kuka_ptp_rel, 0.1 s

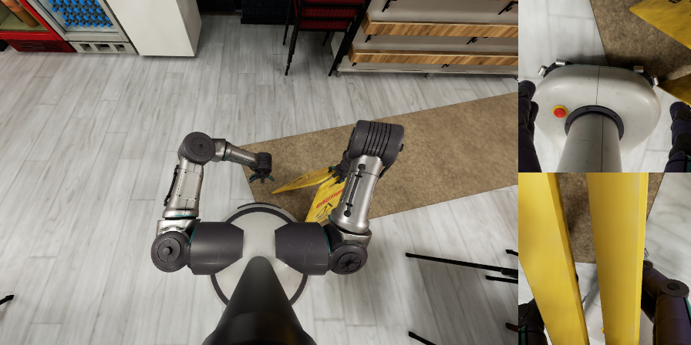R joints 127 9 -25 112 -136 23 -96, 273 -301 568, 0 0 -100, -85 -52 0, 24, tips 0 -23 97, 8 12 97, -8 12 97. L joints 97 2 56 97 94 56 2, 272 -2 529, 0 -1 -100, 0 -100 1, 83, tips 0 50 96, 8 -49 97, -8 -49 97. Torso joints 24. Camera 24 21 1239, 37 -2 -93, 0 -100 2

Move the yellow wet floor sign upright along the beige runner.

R: PTP_REL {A1 -0.58, A2 0.36, A3 0.28, A4 -0.36, A5 0.15, A6 -0.34, A7 -0.17}
R: GRIP(9.4)
R: SET_thumb({thumb_x 0.0, thumb_y -2.6, thumb_z 0.5})
R: SET_index({index_x 0.0, index_y 2.0, index_z 0.9})
R: SET_middle({middle_x 0.0, middle_y 1.6, middle_z 0.5})
L: PTP_REL {A1 -0.04, A2 -0.05, A3 0.01, A4 -0.11, A5 0.06, A6 0.04, A7 -0.08}
